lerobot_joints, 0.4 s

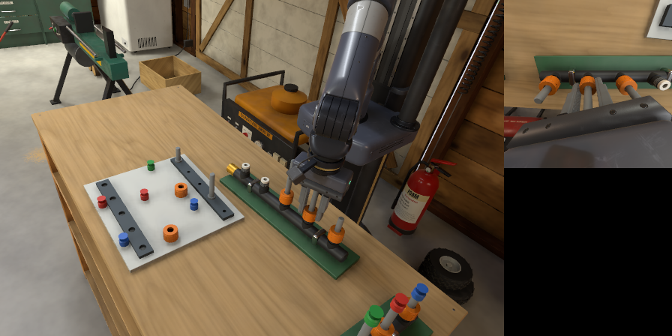R joints -33 46 81 0 53 -169, 469 270 76, -1 0 -100, 37 -93 0, 29. Torso joints 520. Base. Camera 928 588 577, -53 -60 -60, -79 60 10
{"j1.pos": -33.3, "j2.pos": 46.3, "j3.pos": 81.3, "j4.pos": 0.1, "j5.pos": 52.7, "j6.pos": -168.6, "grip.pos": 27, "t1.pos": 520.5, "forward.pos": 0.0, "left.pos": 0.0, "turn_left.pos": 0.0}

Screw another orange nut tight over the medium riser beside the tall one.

{"j1.pos": -33.3, "j2.pos": 46.4, "j3.pos": 81.3, "j4.pos": 0.3, "j5.pos": 52.7, "j6.pos": -145.2, "grip.pos": 0, "t1.pos": 520.4, "forward.pos": 0.0, "left.pos": 0.1, "turn_left.pos": 0.0}
